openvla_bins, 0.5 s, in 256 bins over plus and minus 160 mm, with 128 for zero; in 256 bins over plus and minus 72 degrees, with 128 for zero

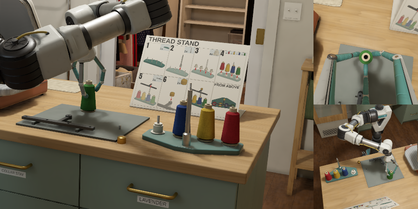R -246 -50 1870, 2 78 63, 77 39 -51, 42, tips 0 -27 199, 24 14 199, -24 14 199. Base. Camera 1414, 6 -97 -25

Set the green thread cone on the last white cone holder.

142 110 111 127 133 130 37 128 128 128 128 128 128 128 128 128 128 128 128
